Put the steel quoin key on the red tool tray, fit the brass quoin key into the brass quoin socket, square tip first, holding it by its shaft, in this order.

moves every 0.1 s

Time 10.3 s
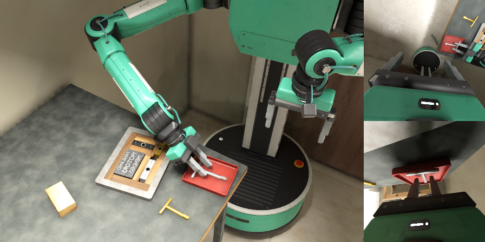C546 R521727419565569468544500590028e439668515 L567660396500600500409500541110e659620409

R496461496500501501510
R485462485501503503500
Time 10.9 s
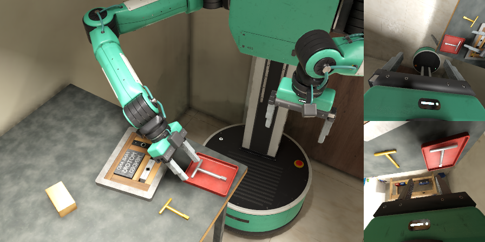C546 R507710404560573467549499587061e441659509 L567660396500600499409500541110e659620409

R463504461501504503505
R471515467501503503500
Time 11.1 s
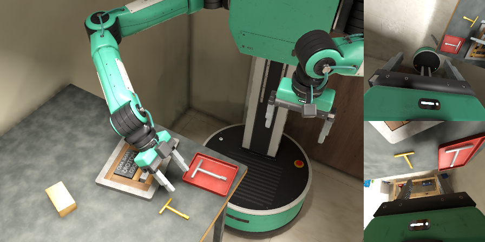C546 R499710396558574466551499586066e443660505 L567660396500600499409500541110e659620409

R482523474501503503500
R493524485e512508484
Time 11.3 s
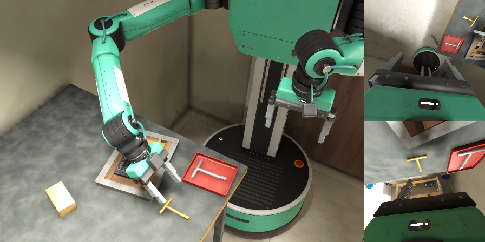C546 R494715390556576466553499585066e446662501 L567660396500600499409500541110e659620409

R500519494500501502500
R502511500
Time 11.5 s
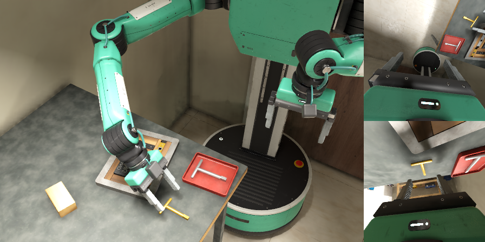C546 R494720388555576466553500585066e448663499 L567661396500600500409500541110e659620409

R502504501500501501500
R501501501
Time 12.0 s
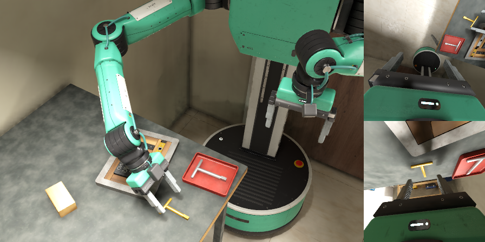C546 R494721388554577465554500584066e448663498 L567660396499600499409500541110e659620409

hold
R504504499500500500483
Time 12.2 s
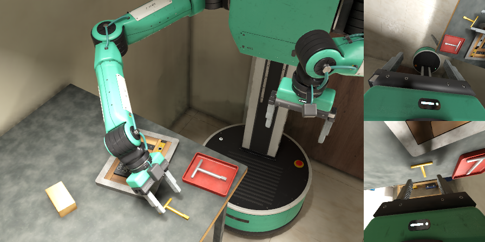C546 R494721388554577465554500584066e448663498 L567660396499600499409500541110e659620409

R508510496500500500466
R510514495
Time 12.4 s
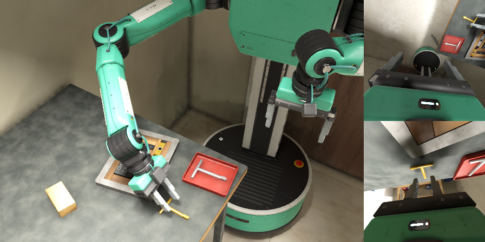C546 R496723387554577466554500584033e449665497 L567660396500600499409500541110e659620409

R509515495499500499496
R505513498
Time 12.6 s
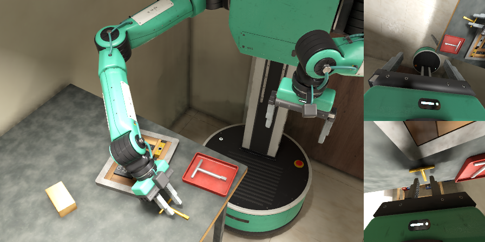C546 R498727386555576465554500584029e450667496 L567660396499600500409500541110e659620409

R502510500
R501505501
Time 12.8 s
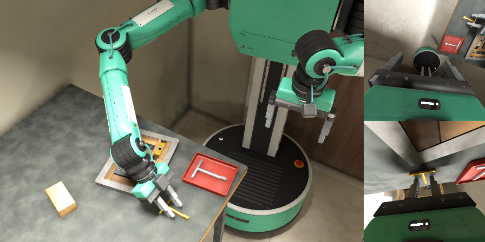C546 R498729386555576465554500584029e451668495 L567660396500600499409500541110e659620409

R501503501
hold
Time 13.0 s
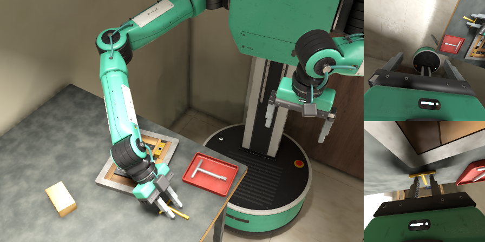C546 R498730386555576465554500584028e451669495 L567660396499600499409500541110e659620409

hold
R501499501500500500472
hold
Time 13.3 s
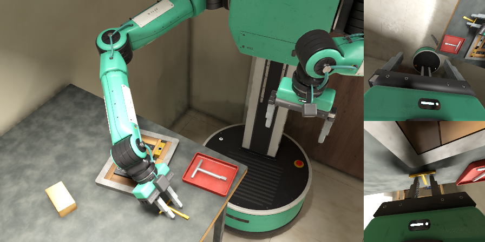C546 R498730386555576465554500584025e451669495 L567660396499600499409500541110e659620409

hold
hold
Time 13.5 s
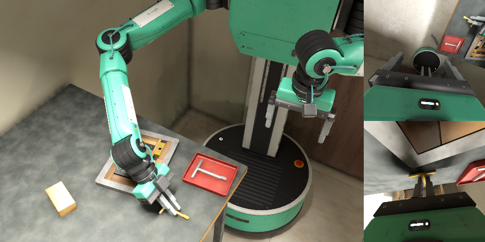C546 R498730386555576465554500584008e451669495 L567660396499600499409500541110e659620409

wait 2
R501493501
R501485501501499502500
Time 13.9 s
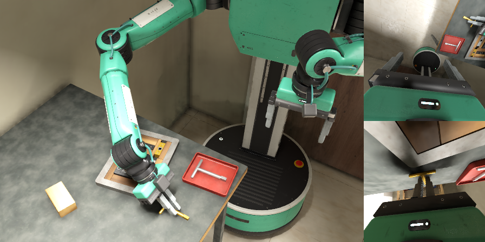C546 R498729386555576465554500584008e451668495 L567660396500600500409500541110e659620409

R500473502505497508500
R499466506509495515500
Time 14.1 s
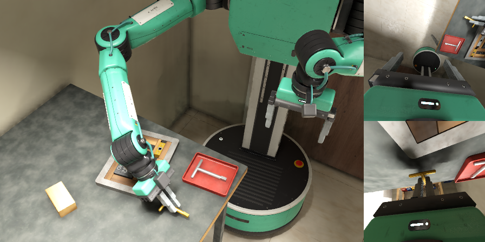C546 R498726386553578467553500585008e451664494 L567660396500600500409500541110e659620409

R497465515511494521500
R495470525512493524500
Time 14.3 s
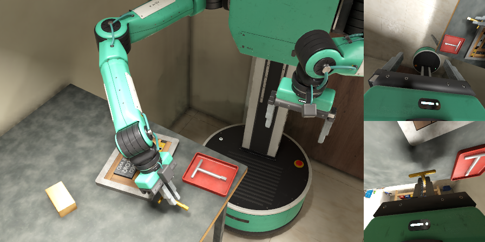C546 R498717388541588477549500587008e452655491 L567660396500600500409500541110e659620409

R493476535512493525500
R491480541512493525500
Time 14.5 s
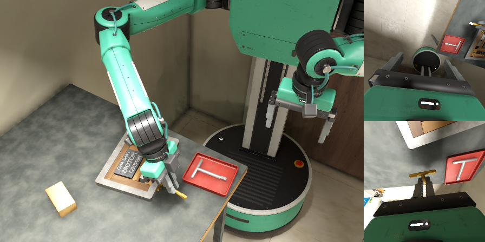C546 R497714393530594484545500589008e453646491 L567660396499600500409500541110e659620409

R489484544512493526500e506462498
R489486545512492526500e507464499
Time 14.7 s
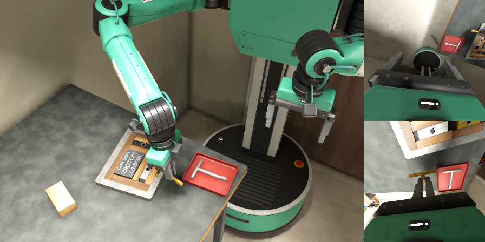C546 R494709404509600496540501592008e453638491 L567660396500600500409500541110e659620409

R490489545511492527500
R490491545510493527500
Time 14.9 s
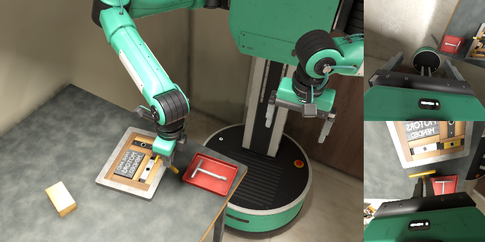C546 R492707413490599503534500594008e455631491 L567660396500600500409500541110e659620409

R490493545509493527500
R490495545508493526500
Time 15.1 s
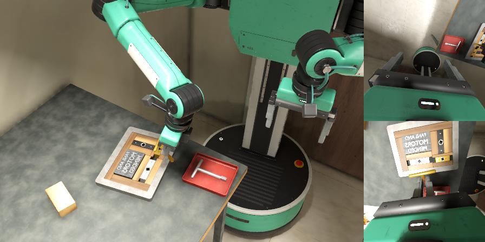C546 R491706420475597508531500595008e456625491 L567660396499600500409500541110e659620409

R490499543507492527500
R491504540507493527500
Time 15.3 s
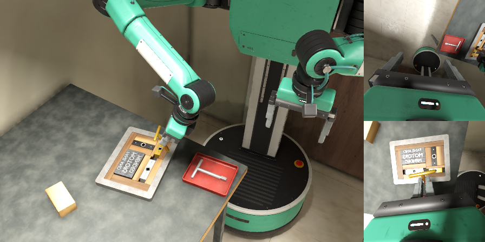C546 R488706431453588511524501597008e458622490 L567660396500600500409500541110e659620409

R493512532506493526500e522495480
R495519522504494522500e526503475
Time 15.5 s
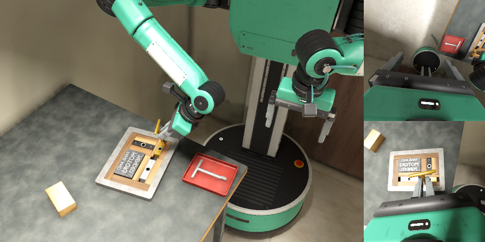C546 R487707437441579512521500598008e462620487 L567660396500600499409500541110e659620409

R498520512503496516500e522510477
R500517505502498510500
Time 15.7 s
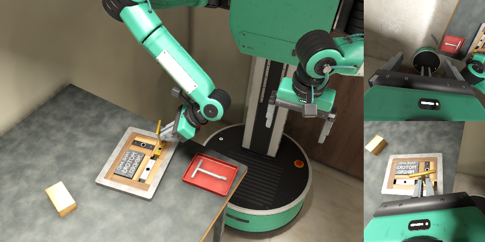C546 R486713441427568512516500599008e467622482 L567660396499600500409500541110e659620409

R500510502501499505500
R500505502500499502500
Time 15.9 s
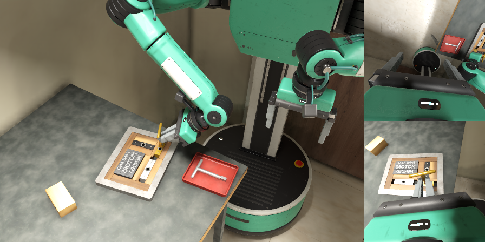C546 R486715441425564512516500599008e469624479 L567661396499600500409500541110e659620409

hold
hold
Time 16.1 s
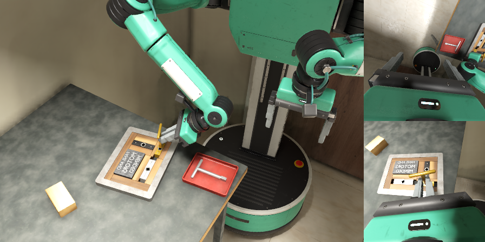C546 R486716441424564512515500599008e469624479 L567660396499600500409500541110e659620409

hold
hold
hold
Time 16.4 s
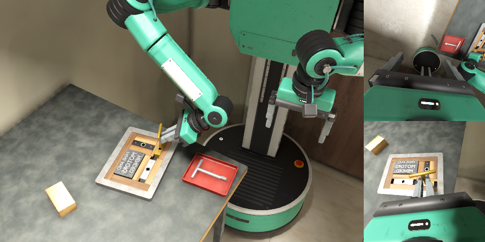C546 R486716441424564512515500599008e469624479 L567660396499600500409500541110e659620409

R499500501500501500500
R498502502500502500500
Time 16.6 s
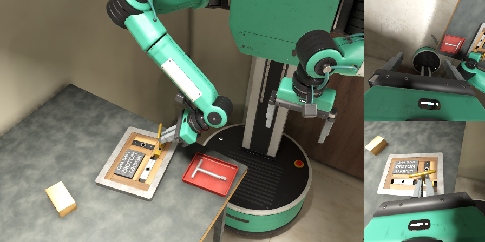C546 R486716441424564512516500599008e469624479 L567660396499600500409500541110e659620409

R498504502500502500500
R499504501
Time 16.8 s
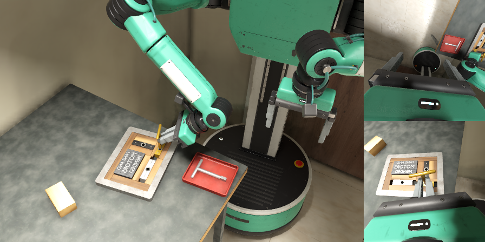C546 R486717441425564513517500598008e469625479 L567660396499600500409500541110e659620409

R500503501
R500501500
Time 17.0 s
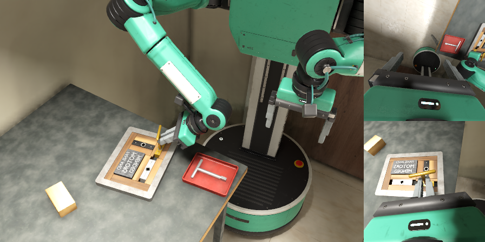C546 R486718441425564513517500598008e469625479 L567660396499600500409500541110e659620409

hold
R501499501
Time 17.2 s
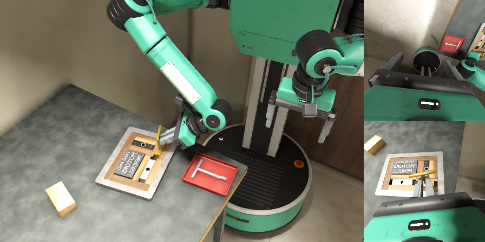C546 R486718441425564513517500598008e469626479 L567660396499600500409500541110e659620409

R501500502
hold
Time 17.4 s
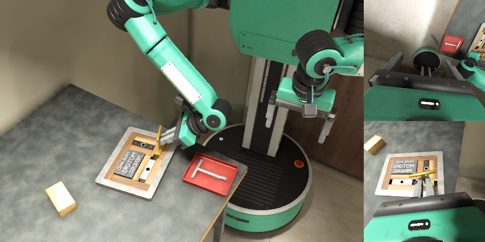C546 R486718441424564513517500599008e469626479 L567660396499600500409500541110e659620409

R500500502
R499500502
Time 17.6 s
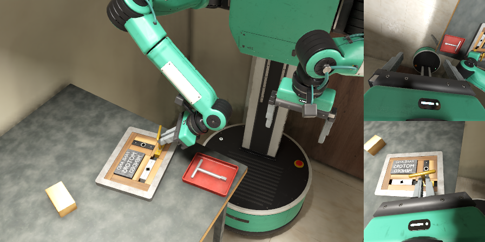C546 R486718441424564513517500599008e469626479 L567660396499600500409500541110e659620409

R499500501
R500501501
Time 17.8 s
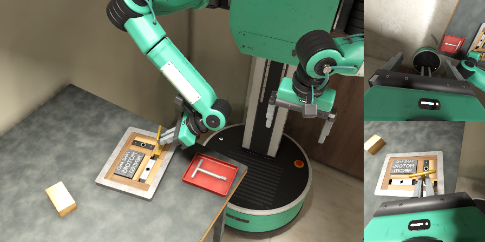C546 R486718441425564513517500599008e469626479 L567660396499600500409500541110e659620409

R500503501
R500504501
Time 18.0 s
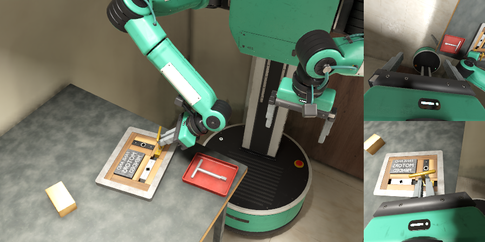C546 R486719441425564513517500599008e469626479 L567660396499600500409500541110e659620409

R500504501
R500505501
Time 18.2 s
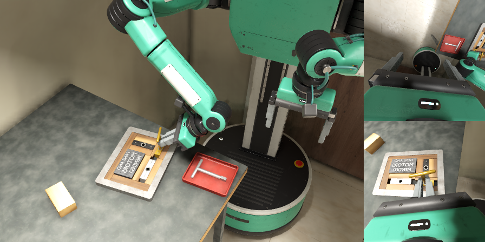C546 R486720441425564513517500598008e469627478 L567660396499600500409500541110e659620409

R500504501
R500502501
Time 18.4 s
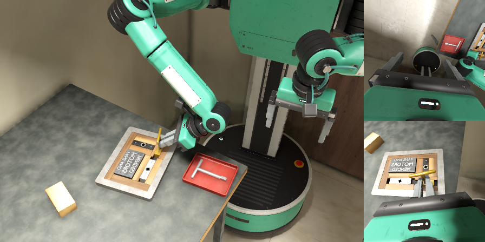C546 R486721441424564513517500598008e469628478 L567660396499600499409500541110e659620409

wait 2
R500499501500500500500
hold
